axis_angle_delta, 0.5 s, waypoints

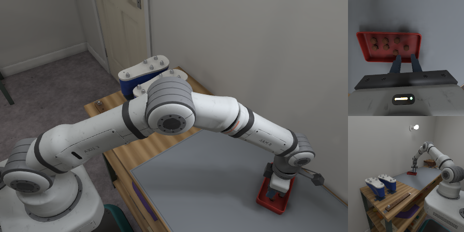R 638 -358 56, 0 0 -100, -86 -51 0, 27. Base. Camera 148 -484 810, 40 55 -73, 82 -57 2

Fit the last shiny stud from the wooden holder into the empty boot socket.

position: -6.8 17.0 4.6; rotation: 0.25 0.92 -0.30 0.1; gripper: 2.7
base: 0.0 0.0 0.0
